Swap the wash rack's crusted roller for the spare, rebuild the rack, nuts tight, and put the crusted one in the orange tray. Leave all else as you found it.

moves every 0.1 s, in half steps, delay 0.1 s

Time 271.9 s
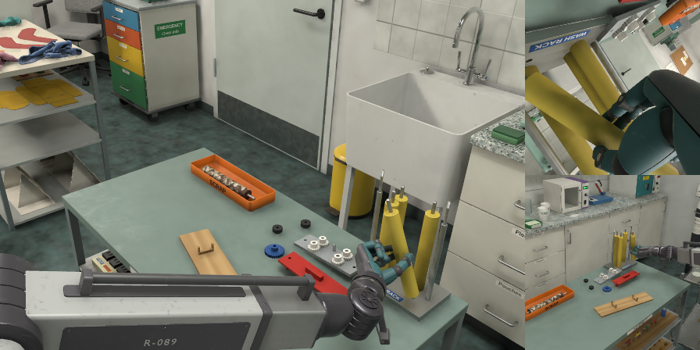C529 R573669466587490549454521586024t515527622i524566623m506566623r492529565l483531557e520656410

R515500505533512534500
R516502510523508526500
R516502512511504513500
R512500511
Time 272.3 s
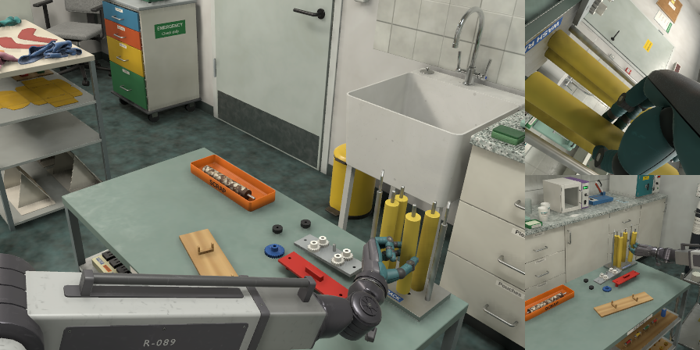C529 R577669468591498542458496591024t516527622i524566623m506566623r492529565l483531557e521659412

R509500506
R504500501500500500500
Rt501520494i498486497m500490496r499500498
hold
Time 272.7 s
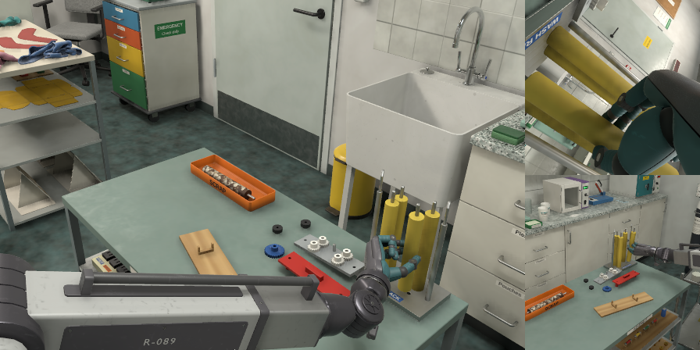C529 R577670468591498542458496591024t516527622i524566623m506566623r492529564l483531556e522659413

hold
hold
hold
R507500504498500502500
R513502507495500505500
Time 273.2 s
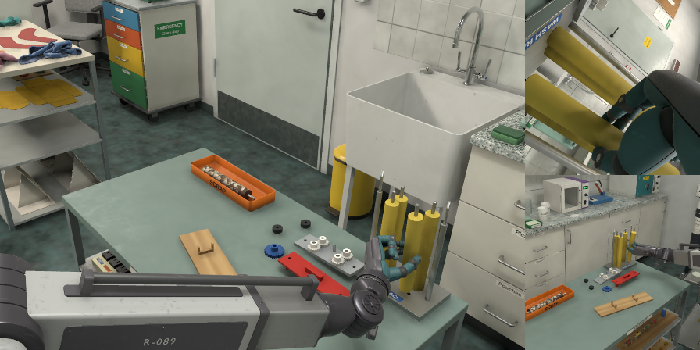C529 R577670468591499542458497591024t515526622i524565623m506565622r492529564l483531556e522659413

R518502510494500507500
R520504513495498505500
R516504512
R509502506
